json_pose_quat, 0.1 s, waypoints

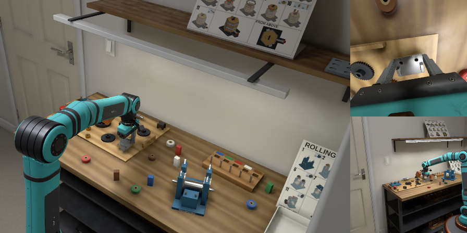R 640 188 40, 0 0 -100, -98 -19 0, 72. Base. Camera -253 -735 1014, 68 51 -53, 64 -77 9
{"arm": {"position": [0.640, 0.188, 0.040], "rotation": [0.000, 0.770, -0.638, 0.001], "gripper": 0.072}, "base": [0.000, 0.000, 0.000]}

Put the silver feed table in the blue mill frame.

{"arm": {"position": [0.632, 0.149, 0.085], "rotation": [-0.003, 0.730, -0.684, 0.001], "gripper": 0.062}}
